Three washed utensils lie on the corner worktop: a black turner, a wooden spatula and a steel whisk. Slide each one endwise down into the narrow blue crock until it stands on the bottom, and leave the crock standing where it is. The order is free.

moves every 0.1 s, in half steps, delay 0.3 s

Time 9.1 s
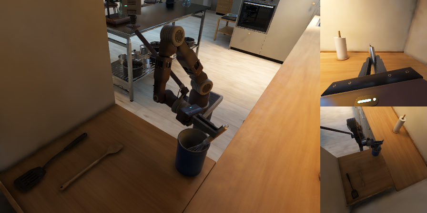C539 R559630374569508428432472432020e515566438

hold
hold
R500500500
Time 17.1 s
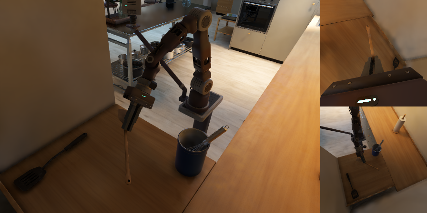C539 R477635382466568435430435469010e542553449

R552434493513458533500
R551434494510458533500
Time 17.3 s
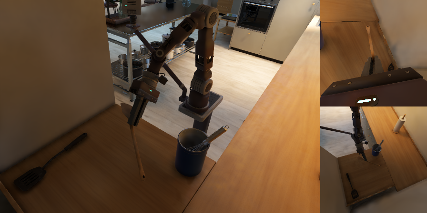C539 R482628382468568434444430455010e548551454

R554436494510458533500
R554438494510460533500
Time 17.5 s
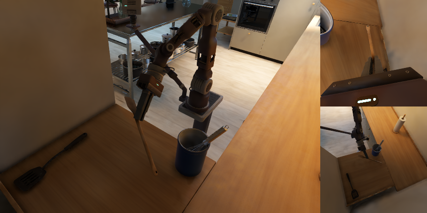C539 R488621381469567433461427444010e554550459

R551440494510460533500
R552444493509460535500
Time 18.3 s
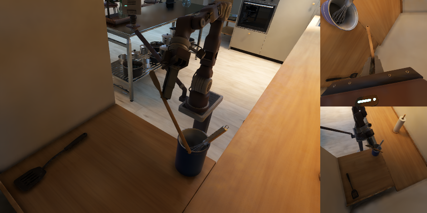C539 R511595379478566428539438432010e566550474

R551482494508460534500
R552490496506460535500
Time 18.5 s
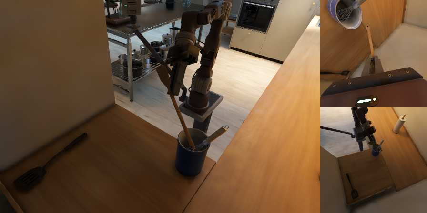C539 R516591378480565427557447437009e567551477

R549500496506460535500
R547506496506462535500
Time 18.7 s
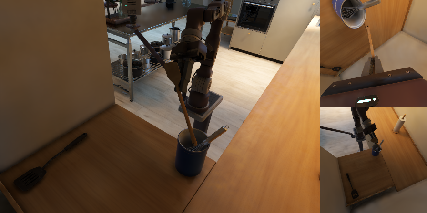C539 R522588378483565426572457446009e567551479

R541508496504468528500
R528508498503478521500
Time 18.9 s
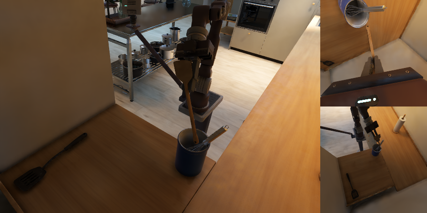C539 R526587377485565425582466454009e567552481

R514506499502488510500
hold
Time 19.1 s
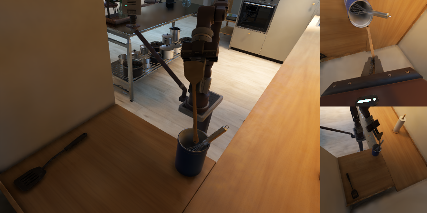C539 R533588377487565425594483469009e567552483

hold
R500500500500500500500
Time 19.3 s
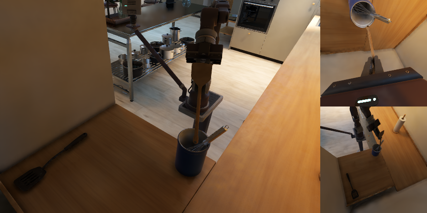C539 R536589377489564424597491478009e567552484

R500504500
R497518500503500494500
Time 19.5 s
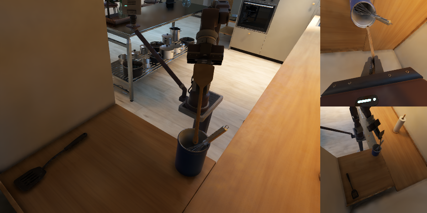C539 R536589377489565424598492479009e567552484

R492536500504500490500
R487550494506500487500
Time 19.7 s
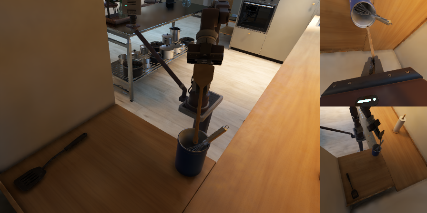C539 R536589377489565424598492480009e567552484

R484560488509502484500
R484566488508502483500
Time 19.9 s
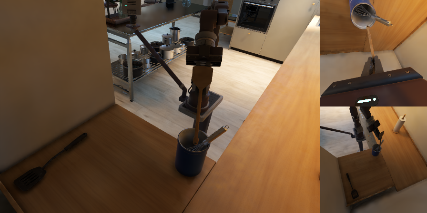C539 R536592377491566425597490480009e566552484

R485572489508500483500
R487572491508500483500
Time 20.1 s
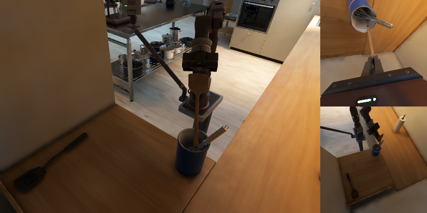C539 R535596376494567426597486479009e564552482

R487572491508500483500
R487572494506498484500
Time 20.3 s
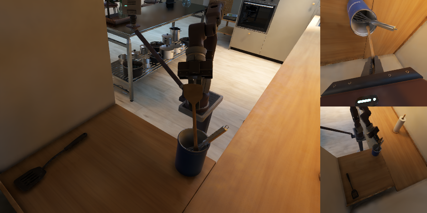C539 R533605374499570428595479478009e562551478

R488570495506498484500
R493562496506500487500
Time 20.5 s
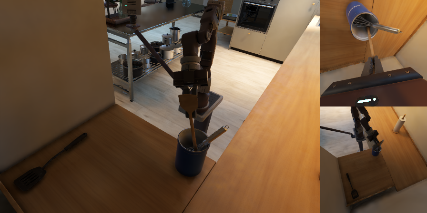C539 R531613373504572430594473478009e559550473

R493552496507500490500
R494542497505498491500
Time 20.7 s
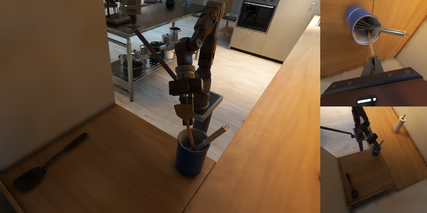C539 R530621373509573432592468478009e557550466

R496534499505498491500
R497528500504500493500
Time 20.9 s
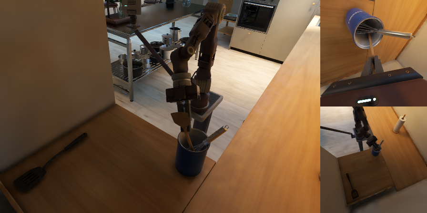C539 R529627372512574433590464477010e556550460

R497522500
R500512500501500499500
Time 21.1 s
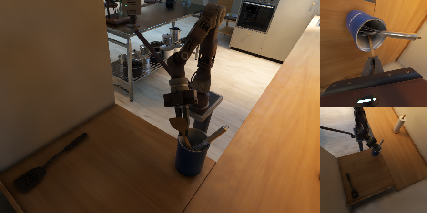C539 R529631372515574435590462477010e554550454

hold
hold
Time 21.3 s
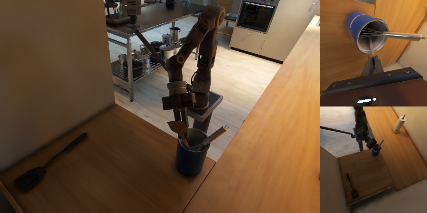C539 R528635372517575436588460477010e553551451

R500500500500500500520
hold
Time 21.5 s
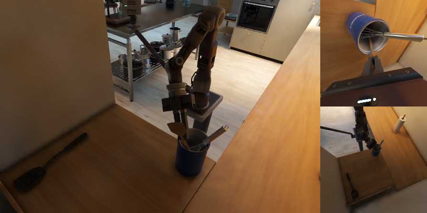C539 R528636372517575436588459476010e553551450

hold
hold
hold
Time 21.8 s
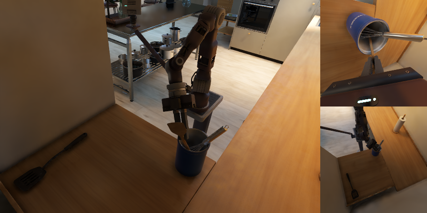C539 R528636372517575436588459476010e553551450

hold
R500498503
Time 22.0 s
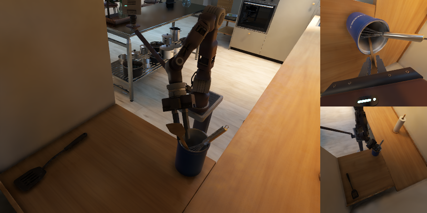C539 R528636372517575436588459476019e553551450

R501494514
R502488528
R502482540
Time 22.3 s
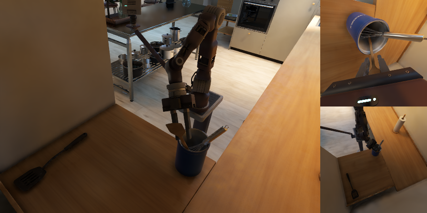C539 R528636372517575436588459476030e553551450

R501482547501502499518
R491490543502512491500
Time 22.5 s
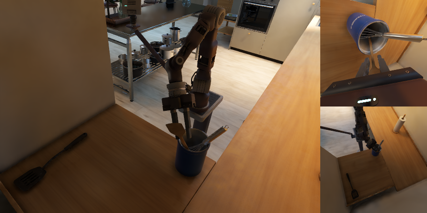C539 R528635372517575436588459476030e553551451

R476498535503524484500
R462508533504536477500
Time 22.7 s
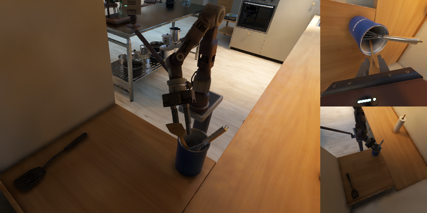C539 R529633377517575436588459476030e554550456

R448512534506542473500
R438516530507544471500
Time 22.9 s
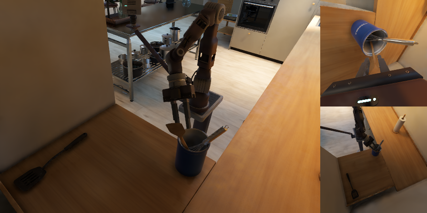C539 R528632381517575436587458475030e555550460

R432518528505546470500
R429520522504548471500
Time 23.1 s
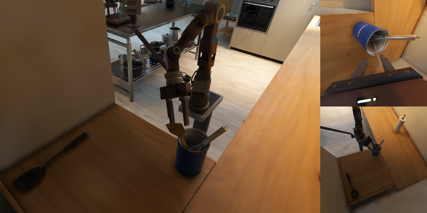C539 R524632386514574435578451461048e555550461

R425522518503546473500
R423524514501546472500
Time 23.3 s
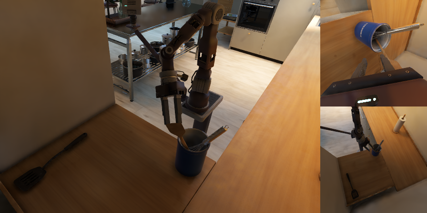C539 R517634389512574434565444449048e553550459

R421524513501546472500
R421524510500546473500
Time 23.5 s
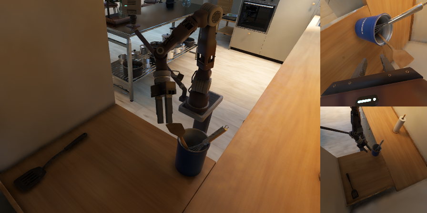C539 R510636392508574433548438437048e550550454

R421524507500546473500
R418526504498546472500
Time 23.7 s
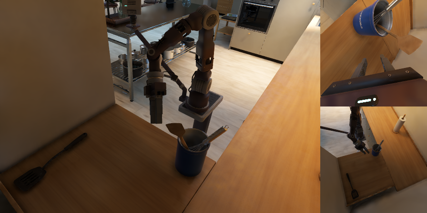C539 R501639393505574432529434431048e545552449

R419526503498546472500
R419526503497546473500
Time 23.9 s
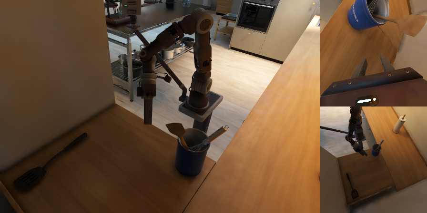C539 R493641395501573432510432427048e540554444

R418524502497548473500
R418524499496548472500
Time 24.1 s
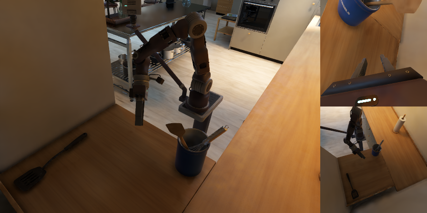C539 R486643395499573432495432427048e533557439

R419526497494546473500
R418526499493546475500e452542476
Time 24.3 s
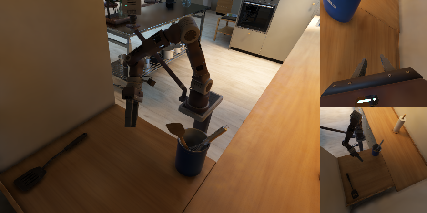C539 R475647396494573432470434431048e527561435

R418526499491548474500
R419524497491546474500
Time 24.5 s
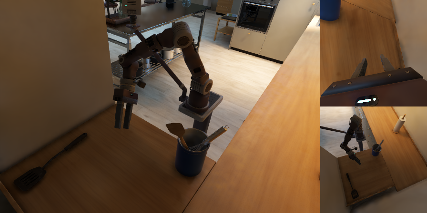C539 R468649396491573432456436437048e522565433

R418524499491546474500
R418526499490546472500
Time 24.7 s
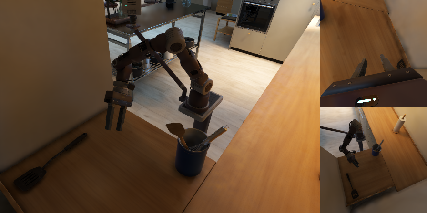C539 R457653396486573433435442450048e516570430

R418526499489546474500
R419524500489546474500
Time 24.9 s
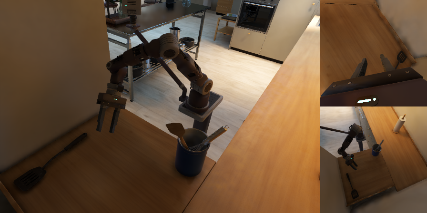C539 R449655396483572433422448464048e510574428

R421524502489548474500
R424524501487548475500
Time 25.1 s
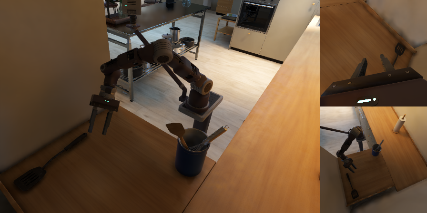C539 R442657396480572434414454476048e505580428

R428524503486546477500
R432524504484546475500
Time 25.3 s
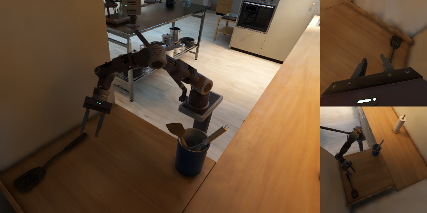C539 R431661396476572435406466497048e500585428

R438522503484544475500
R453516504488536481500
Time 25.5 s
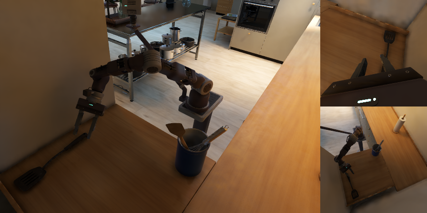C539 R423664396472572436404476515048e496590428

R470510503491526486500
R484504499495516493500
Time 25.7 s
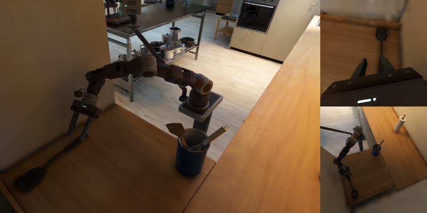C539 R417666397469571437405484528048e492596429

R493500499
hold
